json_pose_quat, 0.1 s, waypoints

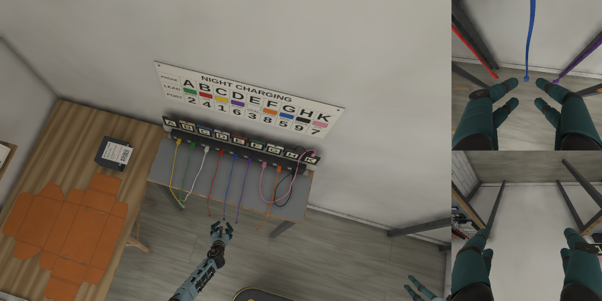R 390 -349 1056, 57 0 -82, 0 100 0, 112, tips 19 -66 131, 19 66 131, -19 66 131, -19 -66 131. L 452 369 537, 69 8 -72, 12 -99 1, 26, tips 18 21 131, 19 -21 131, -19 -21 131, -19 21 131. Base. Camera 267 294 2227, 32 10 -94, 28 -96 0
{"right": {"position": [0.390, -0.349, 1.056], "rotation": [0.299, 0.000, 0.954, 0.000], "gripper": 0.112, "thumb": [0.019, -0.066, 0.131], "index": [0.019, 0.066, 0.131], "middle": [-0.019, 0.066, 0.131], "ring": [-0.019, -0.066, 0.131]}, "left": {"position": [0.452, 0.369, 0.537], "rotation": [0.019, -0.925, -0.059, -0.376], "gripper": 0.026, "thumb": [0.018, 0.021, 0.131], "index": [0.019, -0.021, 0.131], "middle": [-0.019, -0.021, 0.131], "ring": [-0.019, 0.021, 0.131]}, "base": [0.000, 0.000, 0.000]}

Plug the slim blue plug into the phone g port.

{"right": {"position": [0.390, -0.350, 1.056]}, "left": {"position": [0.456, 0.367, 0.515], "rotation": [0.036, -0.916, -0.089, -0.389]}}
